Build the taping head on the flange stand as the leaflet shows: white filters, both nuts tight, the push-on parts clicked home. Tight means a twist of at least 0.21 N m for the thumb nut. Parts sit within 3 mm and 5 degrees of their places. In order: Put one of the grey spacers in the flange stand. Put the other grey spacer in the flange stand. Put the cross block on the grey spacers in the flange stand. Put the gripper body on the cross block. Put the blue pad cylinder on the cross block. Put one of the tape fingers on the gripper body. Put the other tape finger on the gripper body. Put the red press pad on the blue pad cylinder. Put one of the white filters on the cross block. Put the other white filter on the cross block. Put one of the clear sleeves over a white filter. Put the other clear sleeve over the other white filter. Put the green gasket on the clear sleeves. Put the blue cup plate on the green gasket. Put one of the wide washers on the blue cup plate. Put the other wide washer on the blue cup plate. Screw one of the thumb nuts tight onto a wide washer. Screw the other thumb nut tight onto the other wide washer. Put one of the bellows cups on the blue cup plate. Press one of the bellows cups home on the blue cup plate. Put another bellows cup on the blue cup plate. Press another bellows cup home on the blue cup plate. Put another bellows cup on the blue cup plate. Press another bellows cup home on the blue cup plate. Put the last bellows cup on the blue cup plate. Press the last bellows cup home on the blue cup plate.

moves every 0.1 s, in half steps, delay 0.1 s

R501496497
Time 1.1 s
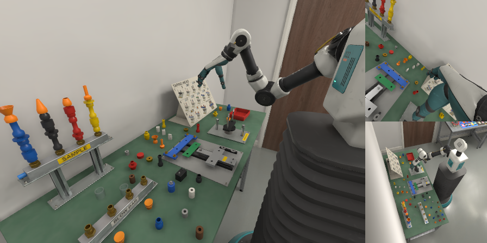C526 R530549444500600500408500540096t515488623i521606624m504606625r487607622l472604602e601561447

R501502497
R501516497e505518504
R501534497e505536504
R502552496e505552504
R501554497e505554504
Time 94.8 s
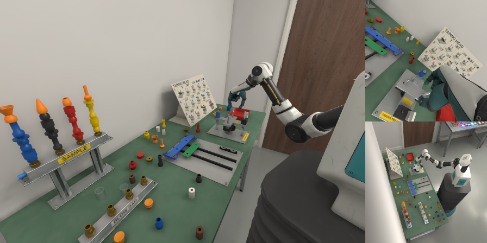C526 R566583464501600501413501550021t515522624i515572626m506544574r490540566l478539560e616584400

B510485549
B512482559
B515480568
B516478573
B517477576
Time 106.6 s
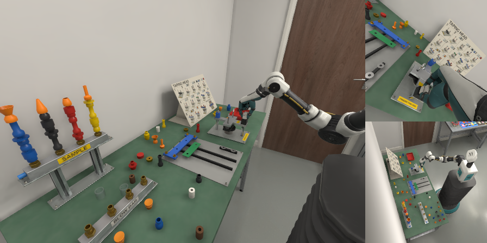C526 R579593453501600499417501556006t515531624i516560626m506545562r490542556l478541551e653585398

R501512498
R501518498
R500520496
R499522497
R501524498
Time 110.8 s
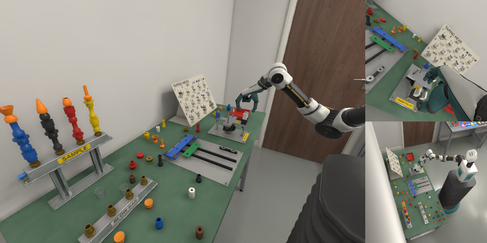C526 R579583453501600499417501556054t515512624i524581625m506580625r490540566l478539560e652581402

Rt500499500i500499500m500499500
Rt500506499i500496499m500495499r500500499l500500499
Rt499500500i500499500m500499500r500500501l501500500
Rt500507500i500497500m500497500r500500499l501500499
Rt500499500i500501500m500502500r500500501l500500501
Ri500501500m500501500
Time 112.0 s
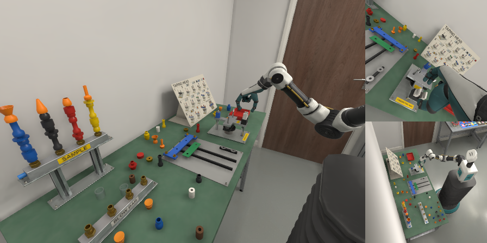C526 R578583452501600499416501555048t515515624i524578625m506578625r490540567l479539560e650581403

B521512540
B528516554
B533519564
B535521569
B535520568
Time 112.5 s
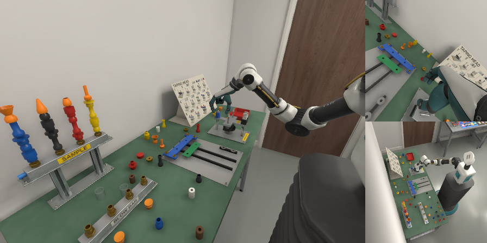C526 R532583444501600499407501537048t515515624i524578625m506578625r490540567l479539560e613581409

B533519564
B528516555
B520512541
B513507526
hold
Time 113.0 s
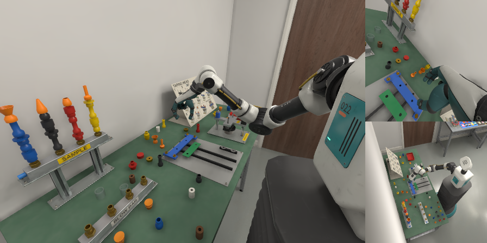C526 R493583428502600500402502520048t515515624i524578625m506578625r490540567l479539560e581580409

hold
hold
hold
hold
hold
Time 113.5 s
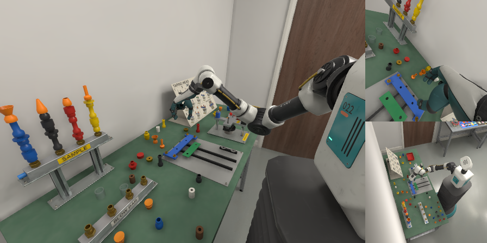C526 R494583428501600499402501520048t515515624i524578625m506578625r490540567l479539560e580581409

hold
hold
hold
R475510489500498500500
R442524479500494500500
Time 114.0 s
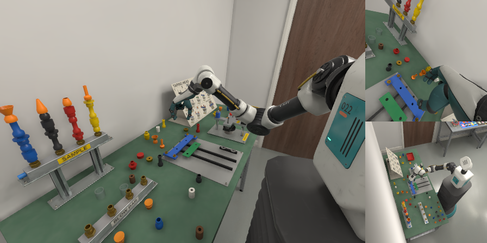C526 R493584428501600500402501520048t515515624i524578625m506578625r490540567l479539560e578582407

R414538468500492500500
R405542465501490501500
R402544465501490501500
R404544466501490501500
R405544468501492501500
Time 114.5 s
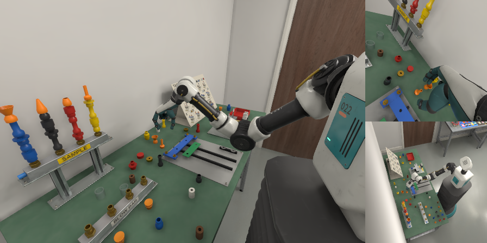C526 R469595420501600499401501512048t515515624i524578625m506578625r490540567l479539560e553586387

R407544466501492501500
R408542468501492501500
R412540469501492501500
R424534472503492503500
R439526479503494503500
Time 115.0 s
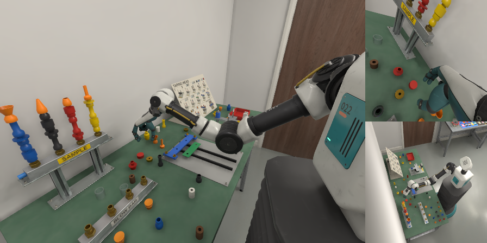C526 R447606413501600499400501504048t515515624i524578625m506578625r490540567l479539560e537578376

R465514487
hold
hold
hold
hold
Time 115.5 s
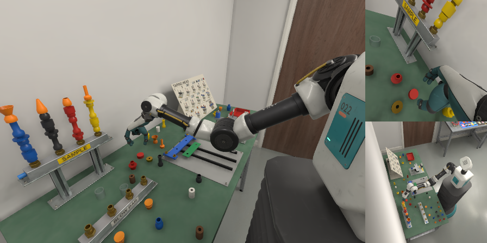C526 R443608411500600500400500503048t515515624i524578625m506578625r490540567l479539560e534576375

R503524497
R504550496
R506566494
R501558496
R501546496
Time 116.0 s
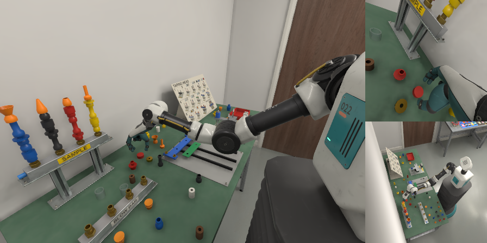C526 R443620411500600500400500503048t515515624i524578625m506578625r490540567l479539560e536578374

R501534496
R503518497
hold
hold
hold
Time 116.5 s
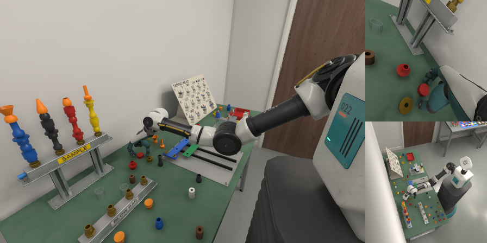C526 R443625411500600500400500503048t515515624i524578625m506578625r490540567l479539560e537579374

hold
Rt500505500i500495500m500495500
hold
Ri500495500m500495500
Rt500504500i500496500m500495500
Ri500496500m500495500
Rt500503500i500496500m500495500
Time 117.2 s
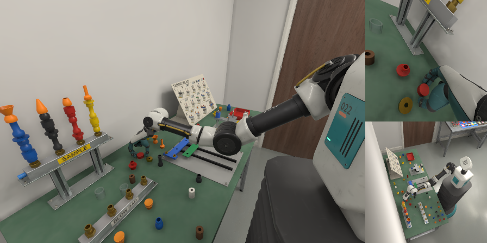C526 R443625411500600500400500503036t515521624i524571625m506571625r490540567l479539560e537579374

Rt500503500i500496500m500495500
Rt500504500i500496500m500495500
Rt500499500i500496500m500498500
Rt500505499i500498499m500497499r500500499
Rt501519495i499492497m500492496r500500497l500500498
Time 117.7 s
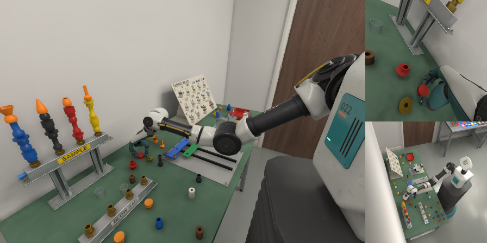C526 R443625411500600500400500503029t515522624i524566625m506566625r490540566l479539560e537579374

Rt503532490i498487496m500486494
R503478500t504534487i498485495m499484493r500500497l501500497
R507448507500502500500i498484495m499483493r500500497l501501497
R520430528500506500500t503532488i497483495r500500497
R541438558500514500500r500500497l500500498
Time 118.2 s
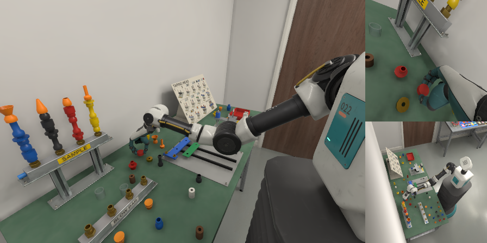C526 R444617413500600500400500505024t516526624i524566625m506565625r490540562l479540556e537579375

R558454581500518500500r500500497l500500498
R565462590500520500500
R565464590500522500500r500501497l500501498
R564466589499522499500
R562466588499522499500
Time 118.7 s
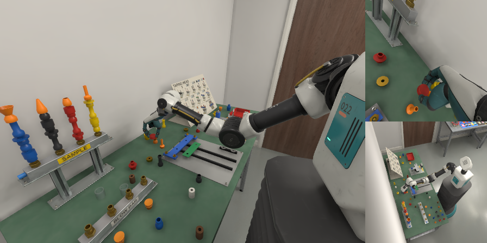C526 R459608435500600499403500522024t516526624i523566625m506565625r490541558l479540553e547580389

R559466585500520500500r500501499l500501498
R554468576501518499500
R547472566501516499500
R534480545500512500500t502532487r499501499
R518488521
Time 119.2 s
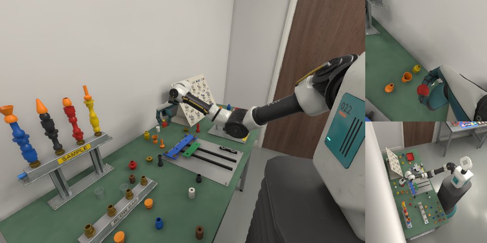C526 R472602454500600499407501537024t516526624i523566625m506565625r490542557l478541551e555577400

hold
hold
hold
B499500500
B493501500
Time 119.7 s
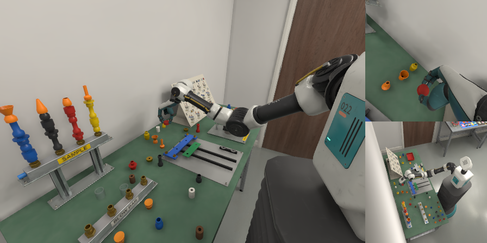C526 R472602454500600499407501537024t515526624i523566625m506565625r490542556l478541551e556577401

B480503500
B466505500
B454507500
B445509500
B439510500
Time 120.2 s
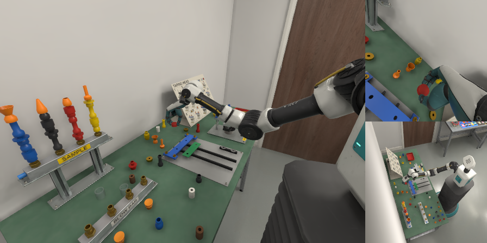C526 R490601446500600499407501537024t515526624i523566625m506565625r490542556l478541551e574577393

B438510500
B441509500
Rt501532488r500501499l500501500 B448508500
B458506500
B469504500
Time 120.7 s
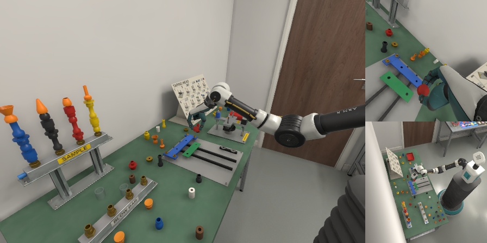C526 R517601433500600499407500537024t514526624i523566625m506565625r490543556l478542551e599577380

B484502500
hold
hold
hold
hold
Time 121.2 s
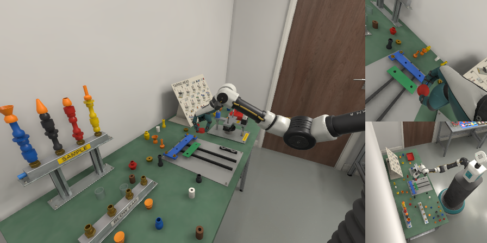C526 R519602432501600499407501537024t514526624i523566625m506565625r490543556l478542551e602577378

hold
hold
hold
hold
hold
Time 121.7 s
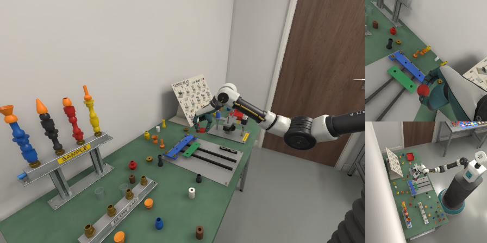C526 R519602432500600499407501537024t514526624i523566625m506565625r490543556l478542551e603577378

hold
R504494501
R518488521500506500500
R534480545500512500500
R547472566500516500500
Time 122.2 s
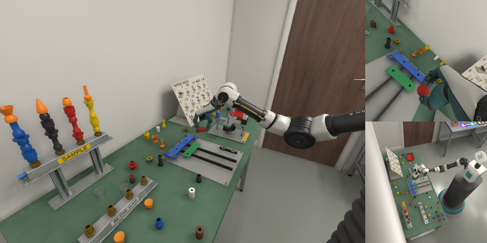C526 R522600436500600499409501541024t514526624i523566625m506565625r490543556l478542551e604576381

R554470576500518500500
R558468581500518500500
R558466581500520500500
R557466579501520501500
R555468578501520501500t504532488
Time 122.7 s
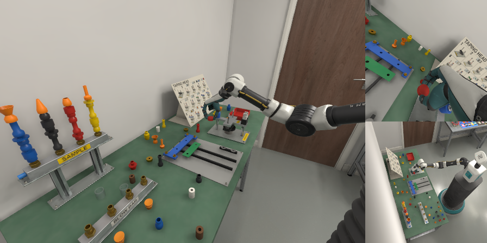C526 R536593457500600499416501555024t514526624i523566625m506565625r490543556l478542551e611568391

R554470576501518499500
R550470569501516499500
R544474561500514500500
R538478549500512500500
R523486528
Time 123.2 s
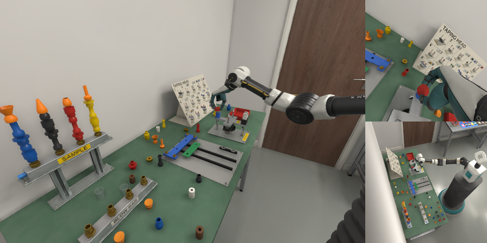C526 R547588474500600498425501566024t515526624i523566625m506565625r490543556l478542551e612558397

hold
hold
hold
hold
R501502499
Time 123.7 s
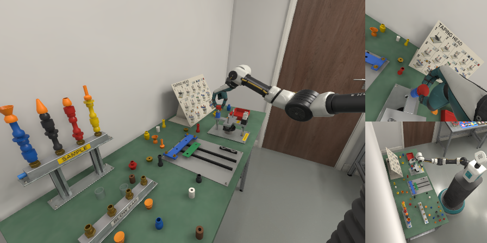C526 R548587475500600499425501566025t515526624i523566625m505565625r490543556l478542551e612558397

R500510497
R500512497
R501508496
R503506497
R501506496501502501500
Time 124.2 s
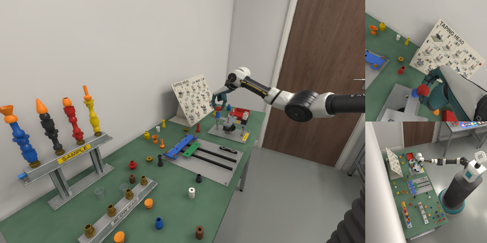C526 R548590476500600499425501566025t515525624i523566625m505565625r490543556l478542551e611558397

R501504496
hold
R503496497
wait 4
R504494496
hold
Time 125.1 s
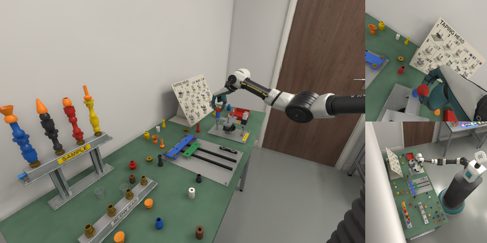C526 R548591476500600499426500567025t515525624i523566625m505565625r490543556l478542551e612559396

hold
hold
R501502496
R501510496
R503514494
R504516496
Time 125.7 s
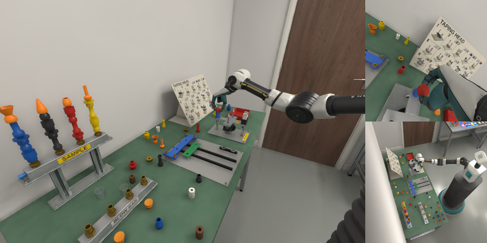C526 R548592476499600500426500567025t515526624i523566625m505565625r490543556l478542551e612560396

R503520497
R501524496
hold
R501520496
R503502494
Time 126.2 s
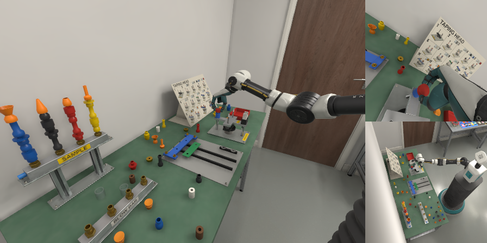C526 R548593476499600500426499567025t515526624i523566625m505565625r490543556l478542551e612559396

R503486494
R504486496
R503486494
hold
hold
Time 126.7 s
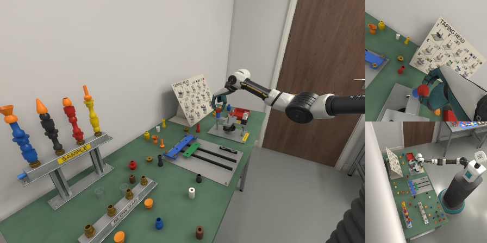C526 R548592476500600499426500567025t515525624i523566625m505565625r490543556l478542551e612560396

hold
hold
R503492497t501519495i499490497m500491497
Rt500502500i500499500m500499500
R503490497t500498500i500502500m500502500
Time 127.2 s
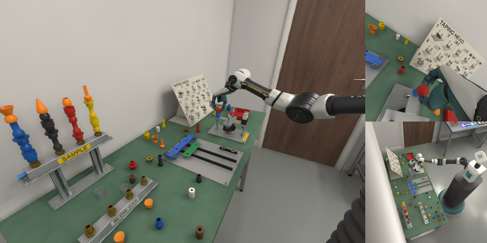C526 R548591476500600499426500567027t515524625i524566625m505565625r490543556l478542551e612559397

R503486494t500497500i500504500m500504500
R501460490500498500500t500493499i500509499m500509499r500499502l500499501
R497438480500496500500t500494500i500509500m500509500r500498504l500499503
R483446449500486500500t500497500i500505500m501506500r501497505l500499504
R470474411499476499500r500499506l501498506
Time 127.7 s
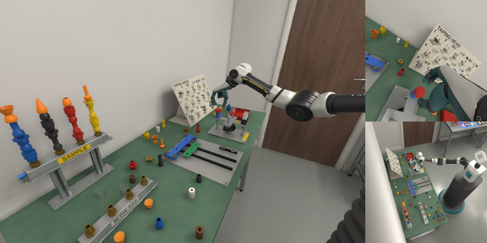C526 R546582472500600500423500564044t515517624i524576625m506576625r490541559l478541553e613558397

R463492390499470499500i500499500r500500503
R462494388500468500500r500500502l501500502
R462498388500468500500t500501500r500500502l500500502
R462500388499468499500
R462504388497468500500r500500502
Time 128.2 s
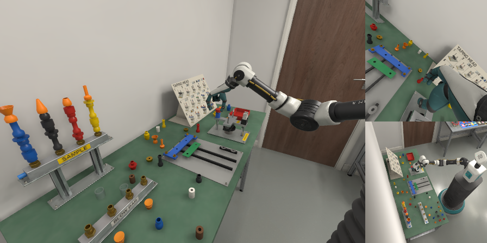C526 R537582445501600500409501542043t515518624i524576625m506576625r490540564l478540559e616568393

R460508390499468501500r500500502l501500501
R462518391499468501500
R463524393500468500500
R465530394499470499500
R463530395499470499500l500499500
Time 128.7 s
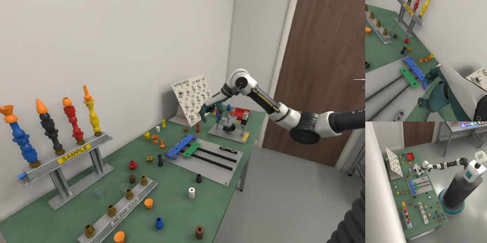C526 R527587419501600500401501516043t515518624i524576625m506576625r490540566l479540560e611578383

R463530395499470501500
R463530395499470501500
R465530394500470500500
R463528393500470500500
R463530393500470500500
